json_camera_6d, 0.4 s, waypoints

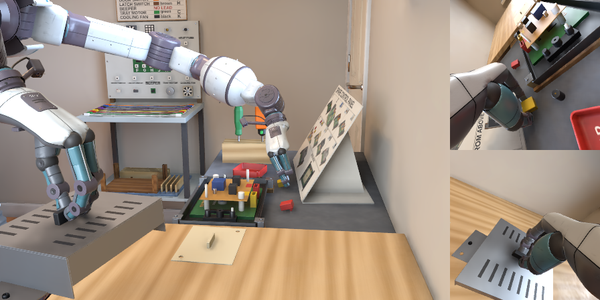R -218 74 712, 9 97 23, 87 4 -50, 4, tips 21 48 153, 34 71 154, 8 73 154. L 181 87 1506, 31 93 19, 7 -22 97, 12, tips 21 -35 153, 23 -81 155, 9 -54 93. Base. Camera 448, -2 -97 -25
{"right": {"position": [-0.218, 0.074, 0.712], "rotation": [0.490, -0.243, 0.837, 0.867, 0.041, -0.496], "gripper": 0.004, "thumb": [0.021, 0.048, 0.153], "index": [0.034, 0.071, 0.154], "middle": [0.008, 0.073, 0.154]}, "left": {"position": [0.181, 0.087, 1.506], "rotation": [-0.947, 0.293, 0.135, 0.069, -0.223, 0.972], "gripper": 0.012, "thumb": [0.021, -0.035, 0.153], "index": [0.023, -0.081, 0.155], "middle": [0.009, -0.054, 0.093]}, "base": [0.000, 0.000, 0.000]}

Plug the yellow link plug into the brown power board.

{"right": {"position": [-0.218, 0.073, 0.712], "rotation": [0.490, -0.243, 0.837, 0.867, 0.041, -0.496], "gripper": 0.000, "thumb": [0.025, 0.077, 0.141], "index": [0.031, 0.055, 0.147], "middle": [0.007, 0.061, 0.149]}, "left": {"position": [0.181, 0.087, 1.506], "rotation": [-0.947, 0.293, 0.134, 0.069, -0.223, 0.972], "gripper": 0.000, "thumb": [0.023, -0.055, 0.148], "index": [0.026, -0.062, 0.149], "middle": [0.009, -0.053, 0.089]}, "base": [0.000, 0.000, 0.000]}
